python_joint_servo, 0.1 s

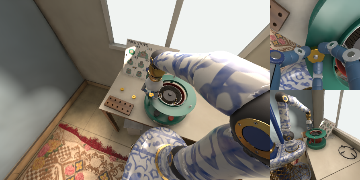R joints -3 0 30 121 0 59 120, 360 185 1006, -1 0 -100, 7 -100 0, 21, tips 0 -17 145, 18 3 146, -14 14 146. Torso joints 500. Base. Camera 35 175 1515, 53 18 -83, 32 -95 -1
arm.servo_j([-0.060, 0.007, 0.523, 2.103, -0.006, 1.022, 2.088])
arm.gripper.move(0.021)
arm.move_thumb(0.000, -0.017, 0.145)
arm.move_index(0.018, 0.003, 0.146)
arm.move_middle(-0.014, 0.014, 0.146)
torso.move(0.500)
base.move(0.000, 0.000, 0.000)

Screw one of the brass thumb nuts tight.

arm.servo_j([-0.061, -0.009, 0.516, 2.112, 0.000, 1.019, 2.149])
arm.gripper.move(0.006)
arm.move_thumb(0.001, 0.005, 0.132)
arm.move_index(-0.020, 0.001, 0.124)
arm.move_middle(0.008, -0.014, 0.125)
